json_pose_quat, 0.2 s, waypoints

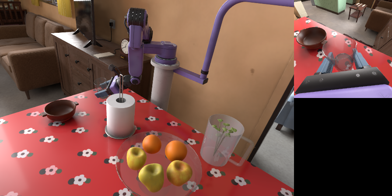R 354 -116 94, 42 -75 -51, -77 -59 23, 60. Camera 792 610 560, -64 -58 -51, -71 70 9
{"arm": {"position": [0.354, -0.116, 0.094], "rotation": [0.306, 0.803, -0.333, 0.387], "gripper": 0.060}}

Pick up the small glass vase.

{"arm": {"position": [0.398, -0.139, 0.101], "rotation": [0.314, 0.825, -0.297, 0.364], "gripper": 0.044}}
